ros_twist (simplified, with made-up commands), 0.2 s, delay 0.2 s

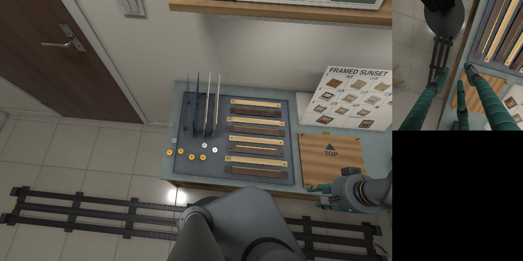R 371 60 180, 0 0 -100, -50 87 0, 47. Base. Head 66 69. Camera -37 220 889, 14 32 -94, 91 -41 0

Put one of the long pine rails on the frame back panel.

twist: {linear: {x: 0.000, y: 0.000, z: 0.000}, angular: {x: 0.00, y: 0.00, z: 0.00}}
gripper: {position: 0.047}
cmd_vel: {linear: {x: 0.097, y: -0.070}, angular: {z: 0.65}}
head: {pan: 0.00, tilt: 0.00}
